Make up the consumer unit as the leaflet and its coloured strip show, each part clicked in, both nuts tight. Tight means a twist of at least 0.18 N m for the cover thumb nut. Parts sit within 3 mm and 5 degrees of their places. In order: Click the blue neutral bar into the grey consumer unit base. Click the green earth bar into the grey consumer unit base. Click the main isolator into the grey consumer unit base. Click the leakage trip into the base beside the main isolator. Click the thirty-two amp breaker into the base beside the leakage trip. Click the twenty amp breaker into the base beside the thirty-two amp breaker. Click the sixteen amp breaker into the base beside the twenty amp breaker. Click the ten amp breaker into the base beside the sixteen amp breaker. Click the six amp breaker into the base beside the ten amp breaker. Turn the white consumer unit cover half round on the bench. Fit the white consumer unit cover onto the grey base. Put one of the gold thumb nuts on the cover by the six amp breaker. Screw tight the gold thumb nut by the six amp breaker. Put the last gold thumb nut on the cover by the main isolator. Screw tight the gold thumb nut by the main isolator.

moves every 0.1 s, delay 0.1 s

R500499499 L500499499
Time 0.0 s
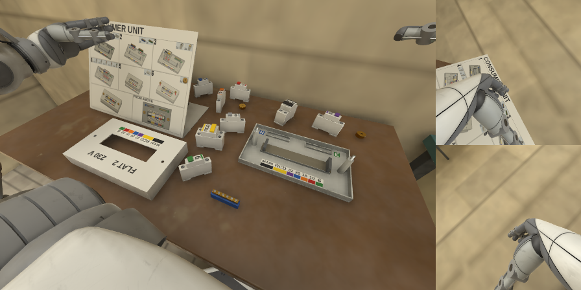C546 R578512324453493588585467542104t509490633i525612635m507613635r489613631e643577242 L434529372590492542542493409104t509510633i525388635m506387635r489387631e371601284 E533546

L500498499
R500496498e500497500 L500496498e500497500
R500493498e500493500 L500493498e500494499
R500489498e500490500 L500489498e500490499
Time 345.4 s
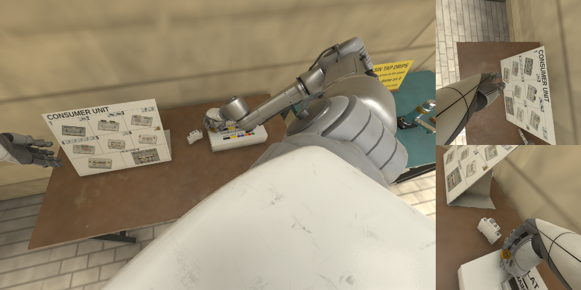C559 R495674378500600499429501570017t516533634i526567636m507565636r488546560e588576358 L390604320553545572553416514040t530396601i529345604m505334611r481344605e373601212 E457558

R499500497501553499500t500510497i499495498m500496498
R499499497501550499500t500508498i499496499m500497499
R499499497501544499500t500508498r500500501e470536496
R499499498501536499500t500511497i499494498m500495498
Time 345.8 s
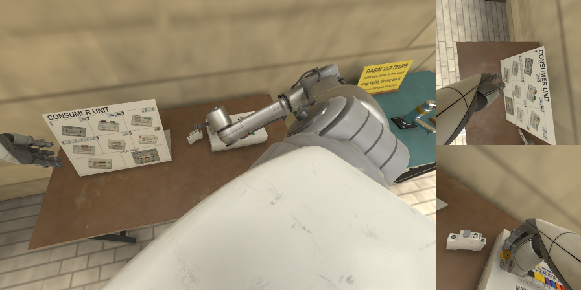C559 R495674378499600500498500600018t516533634i526567635m507566636r488546560e580593356 L390604320553545572553416514040t530396601i529345604m505334611r481344605e373601212 E457558

R499499498500527499500t500511497m500495498
R499499498500517499500t500511497
R499499498500508500500t500511497
Rt500512497r500500499
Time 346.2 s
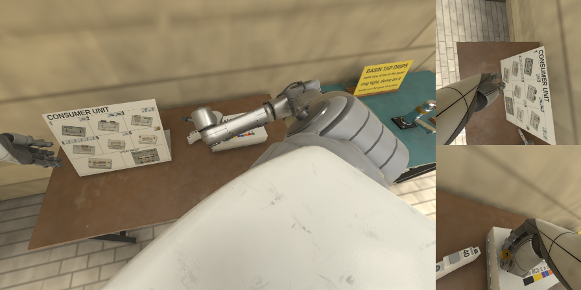C559 R495674377500600500540500592017t516533634i526567635m507566636r488546561e571603354 L390604320553545572553416514040t530396601i529345604m505334611r481344605e373601212 E457558

Rt500512496i498493498
Rt500512497m500494498
Rt500507498i499496499m500497499
Rt500501500i500499500m500499500r500500501
Rt500499500i501500500m500501500
Ri500501500
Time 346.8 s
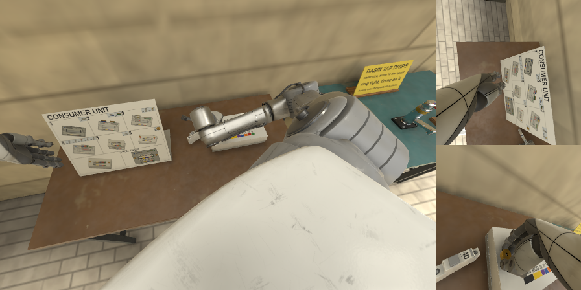C559 R495674377500600500541500591021t515532634i527569636m507568636r488546561e571603354 L390604320553545572553416514040t530396601i529345604m505334611r481344605e373601212 E457558

Rt500499500m500501500
R500500499t500499500i500501500
Rt499496500i500504500m500504500
Rt499494500i499506499m500509499r500498504
Rt499496500i499504500m500509499r501497507
Rm500504499r501498507
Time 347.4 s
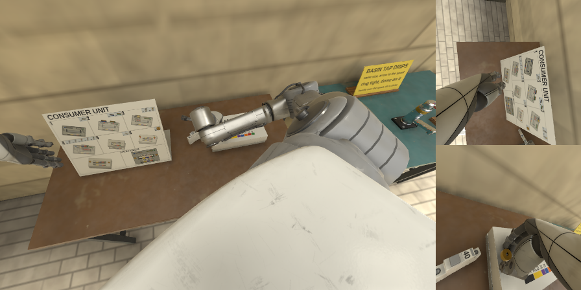C559 R495674377500600500541500591031t515527634i526574635m507575636r489545563e571603354 L390604320553545572553416514040t530396601i529345604m505334611r481344605e373601212 E457558

Rm500499500r500499506
hold
Rr500500502
hold
R500499499501496500500
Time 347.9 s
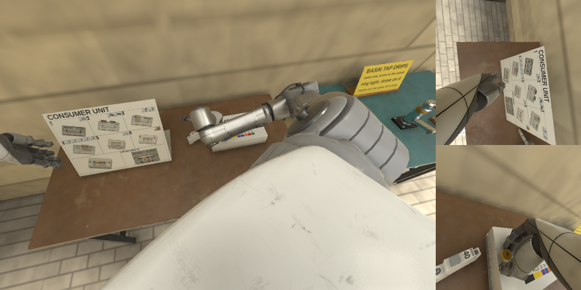C559 R495674377500600500541500591033t515526634i526575636m507575635r489543571e571603354 L390604320553545572553416514040t530396601i529345604m505334611r481344605e373601212 E457558

R500499499501489500500e505490504
R501499499500481500500
R501499499500471500500
R501500499500462500500
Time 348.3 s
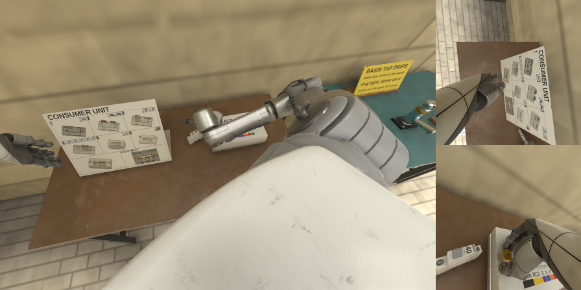C559 R495674377500600500526500597032t515526634i526575636m507575635r489543571e574599355 L390604320553545572553416514040t530396601i529345604m505334611r481344605e374601212 E457558

R501499499500454500500e528462506
R501499499500449501500
R501499499499447501500
R502499499499447501500
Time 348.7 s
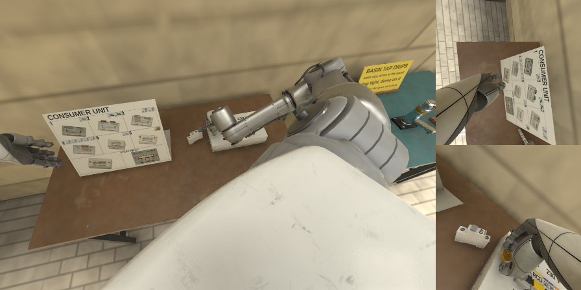C559 R495674377501600501461499592032t515526634i526575636m507575635r489543571e584585357 L390604320553545572553416514040t530396601i529345604m505334611r481344605e373601212 E457558

R501498500499447501500e506464508
R501498500499447501500
R500498500499447501500
R500498500499447501500
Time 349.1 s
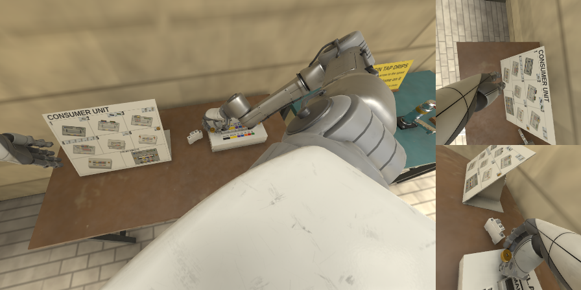C559 R495674377501600501404500527032t515526634i526575636m507575635r489543571e584567363 L390604320553545572553416514040t530396601i529345604m505334611r481344605e373601212 E457558

R500497501500447501500e457473524
R500497501500447500500
R501499500499447499500
R500499500499447498500
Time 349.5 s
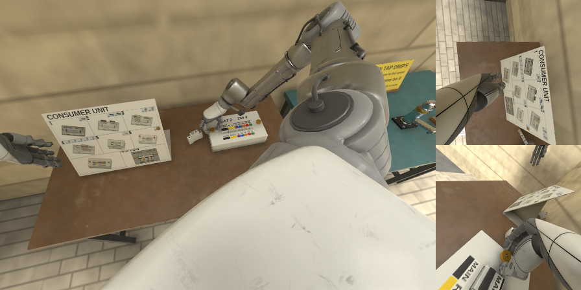C559 R495673377499600502409499459032t515526634i526575636m507575635r489543571e571559370 L390604320553545572553416514040t530396601i529345604m505334611r481344605e373600212 E457558

R500499500499447498500
R499499500500447498500
R499499499500447499500
R499499499500447499500
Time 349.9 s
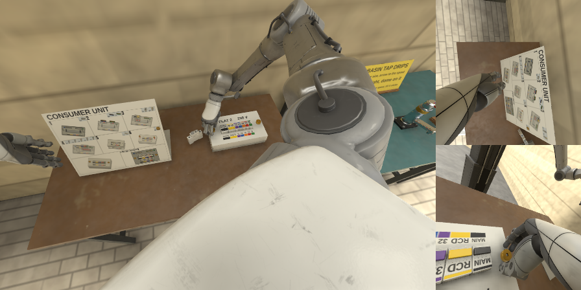C559 R495673377499600501465500406032t515526634i526575636m507575635r489543571e551560374 L390604320553545572553416514040t530396601i529345604m505334611r481344605e373600212 E457558

R498499499500447498500
R498500499500450498500e451498499
R498500498500456499500e462498498
R499499498501464499500e477501498
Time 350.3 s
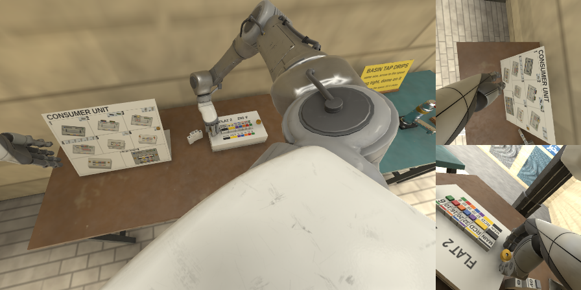C559 R495673377499600500541500409032t515526634i526575636m507575635r489543571e532560375 L390604320553545572553416514040t530396601i529345604m505334611r481344605e373600212 E457558

R500500499501473499500
R500500499501483499500
hold
R499499499500498500500
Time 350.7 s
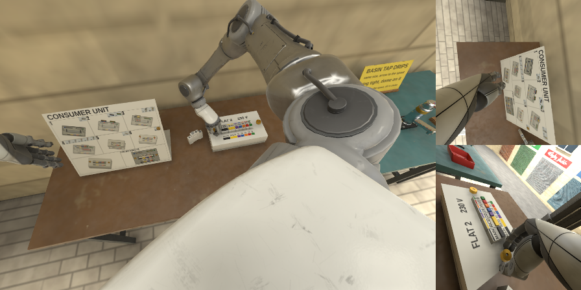C559 R495674377500600500574500433032t515526634i526575636m507575635r489543571e525560374 L390604320553545572553416514040t530396601i529345604m505334611r481344605e374601212 E457558

hold
hold
Rt501503500i500495500m500497500
Rt501505500i500493500m500495500
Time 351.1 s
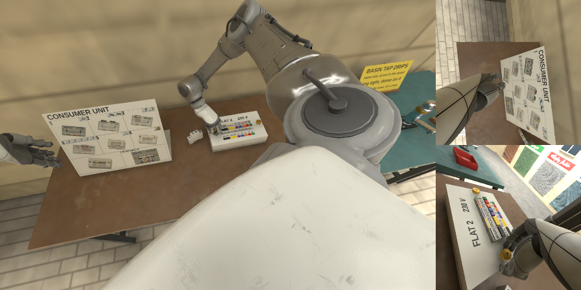C559 R495673377500600500576500435032t515527634i526575636m507575635r489543571e525560374 L390604320553545572553416514040t530396601i529345604m505334611r481344605e374601212 E457558

Rt501505500i500493500m500495500
Rt501504500m500495500
Rt501504500i500498499m500495500
R501500499t500501500i499496499m500499500
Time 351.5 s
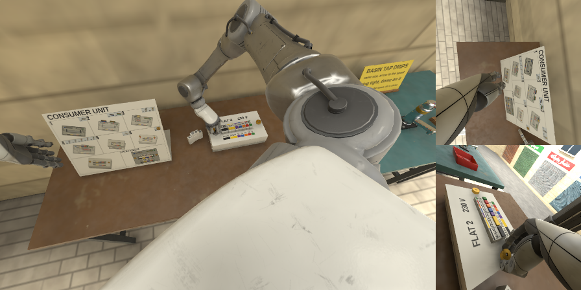C559 R495673377500600500576500434021t515532634i526569636m507569636r489543571e525560374 L390604320553545572553416514040t530396601i529345604m505334611r481344605e374601212 E457558

Rt500507498i499493498m500498498r500500499
Rt501510497i499492498m500496498r500500497
Rt501510497
Rt501510497i499492498m500496499r500500497
R501499499500504500500t501510497r500500497
R501499499500511500500t501510498r500500497
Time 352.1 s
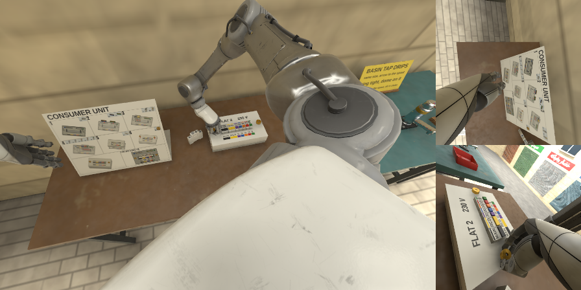C559 R495674377500600500575500434018t516533634i526567636m507567635r489543567e525560374 L390604320553545572553416514040t530396601i529345604m505334611r481344605e374601212 E457558

R501499500500519500500t501511497r500501497
R501499500500529500500t501511497r500501497
R501499499500538500500t501511497m499496498r500501497
R501499499501546501500t501513496i498491497m499495498r500501497
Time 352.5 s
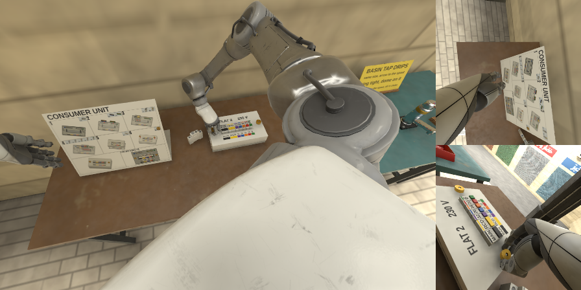C559 R495673377500600500548500412018t516533634i527567636m507567635r489544563e533562375 L390604320553545572553416514040t530396601i529345604m505334611r481344605e374601212 E457558

R501499499501550501500t501515496
R502499499500552501500t501516495i498490497m500495498r500501499e543500498
R502499499500553501500t501516495r500501499
R502499499500553501500t501516495
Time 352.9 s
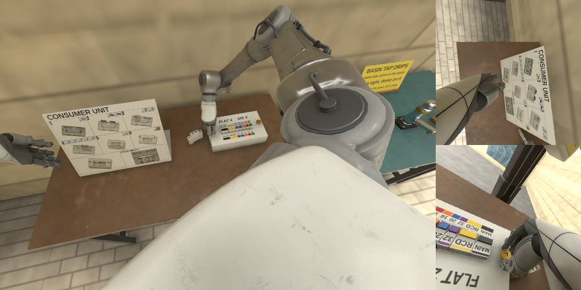C559 R495674377501600501485501401017t516533634i526566636m506566634r489546561e546563374 L390604320553545572553416514040t530396601i529345604m505334611r481344605e373601211 E457558

R502499498500553501500t501515495
R502499498500553501500t501515495
R501499498501553501500t501516495
R501499498501553501500t501516496
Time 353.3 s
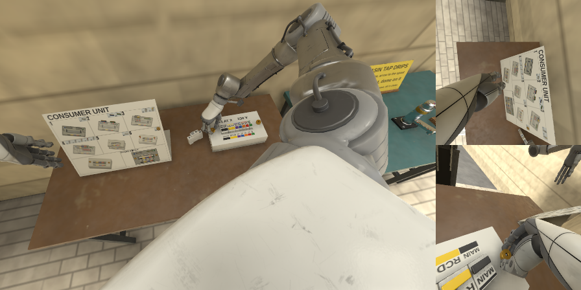C559 R495674377501600500419501442017t516533634i526566636m507566634r489546560e566561371 L390604320553545572553416514040t530396601i529345604m505334611r481344605e373601211 E457558

R501499497501553501500t501516496
R501500497501553501500t501516495
R501500497501552501500t501516495
R501499498501553500500t501516495i498492497
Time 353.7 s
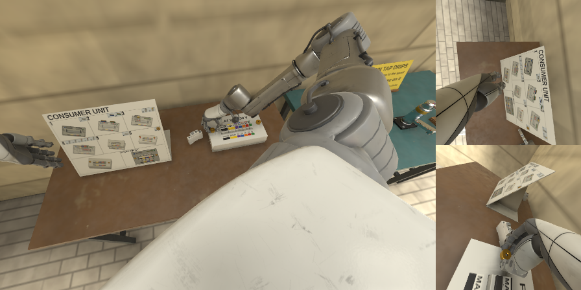C559 R495674377501600499401501517017t516532634i526565636m507567635r489546560e583565364 L390604320553545572553416514040t530396601i529345604m505334611r481344605e373601212 E457558

R501499499501553500500t501515496m500493498e503531490
R500500499502554500500t501514496i498494498m500492497
R500500500502553500500t501514496
R501500500501552499500t501515495e476538498
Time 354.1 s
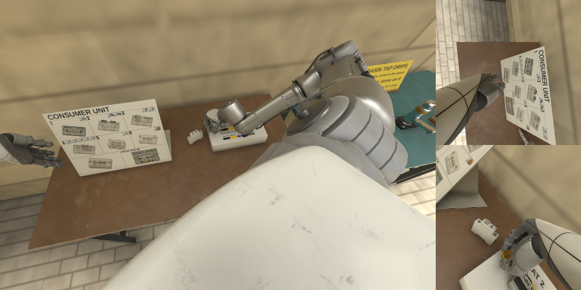C559 R495674377500600499444501583017t516533634i527564635m507568635r489546560e586579359 L390604320553545572553416514040t530396601i529345604m505334611r481344605e373601212 E457558

R503500500501550498500t501515496m499490497
R503499499501544498500t501514496m499489496
R503500498501535499500t501515496e475526497
R502500498500526499500t501514496
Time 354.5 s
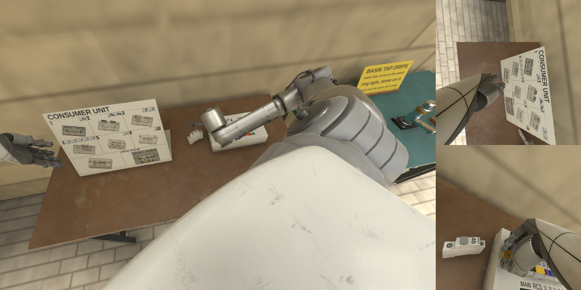C559 R495674377499600499513501599016t516534634i526564635m507570636r489546560e576595357 L390604320553545572553416514040t530396601i529345604m505334611r481344605e374601212 E457558

R503500498500517498500t500512497i498495499m499491497
R504500498500508498500t500510497i498497499m499491497
Rt500508498i499498500m500492497
Rt499506498i499500500m500493497
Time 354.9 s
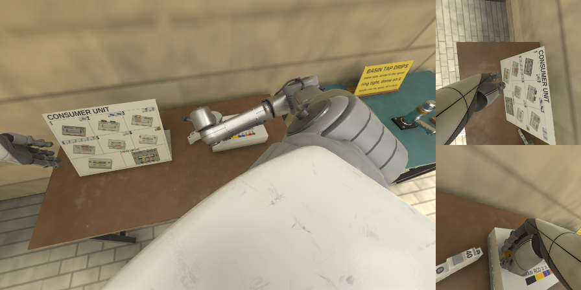C559 R495674377500600500539500592014t516536634i526562635m507570636r489546560e571600356 L390604320553545572553416514040t530396601i529345604m505334611r481344605e374601212 E457558

Rt499504498
R501499499500500500500t499504499i499501500m499493498r500500501
Rt499504499r500500502
Rt499504499
Rt499504499m500493497
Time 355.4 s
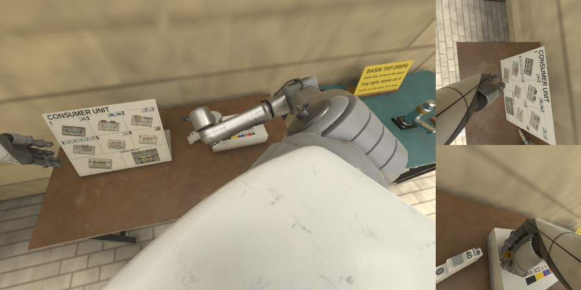C559 R494674377500600500540500592016t516535634i526563635m507570636r489546561e570600356 L390604320553545572553416514040t530396601i529345604m505334611r481344605e374601212 E457558

R501499499500500500500t499504499
Rt499504499
Rt499505499
Rt499505499
R501499499500500500500t499505499
Rt499505499
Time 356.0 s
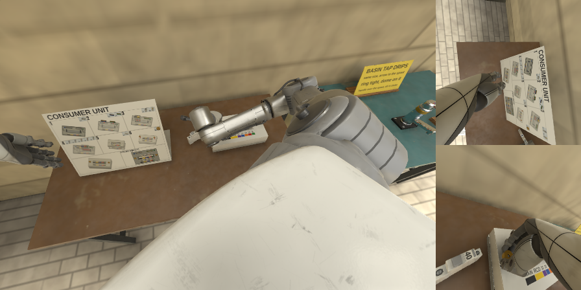C559 R494673377499600500540500591017t516534634i526564636m507570636r489546562e570600356 L390604320553545572553416514040t530396601i529345604m505334611r481344605e374601212 E457558

Rt499505499
Rt499505499
Rt499505499m500495498
Rt500502499m500498499
Rt500499500i500501500m500501500
hold
Rt500499500i500501500m500501500
Rt500499500i500501500m500501500
Rt500498500i500502500m500502500
Rt499495500i500508500m500505500r500499502
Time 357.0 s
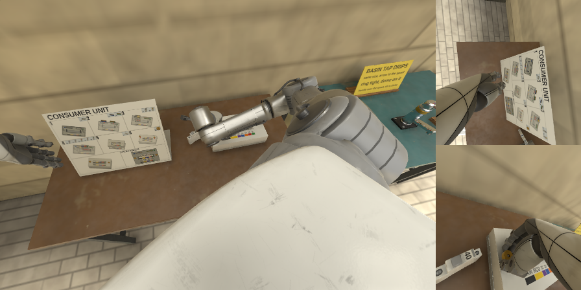C559 R494673377499600500541500591021t515532634i526566636m507572636r489546562e570600356 L390604320553545572553416514040t530396601i529345604m505334611r481344605e373601212 E457558

Rt499495500i500509500r500498505
Ri500506500m500501500r500499506
Rr500499506
Rm500499499r500499504
